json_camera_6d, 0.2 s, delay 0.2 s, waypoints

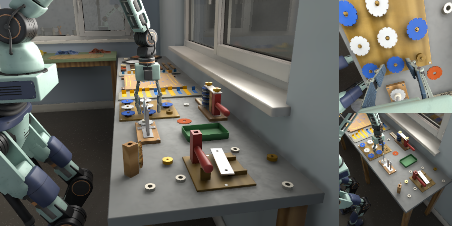R -85 -21 1148, 2 94 33, 99 -7 14, 68. Base. Camera 384, -1 -95 -33
{"arm": {"position": [-0.085, -0.021, 1.148], "rotation": [-0.157, -0.324, 0.933, 0.987, -0.069, 0.142], "gripper": 0.068}, "base": [0.000, 0.000, 0.000]}

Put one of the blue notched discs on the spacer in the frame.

{"arm": {"position": [-0.085, -0.021, 1.148], "rotation": [-0.166, -0.319, 0.933, 0.986, -0.072, 0.151], "gripper": 0.050}, "base": [0.000, 0.000, 0.000]}
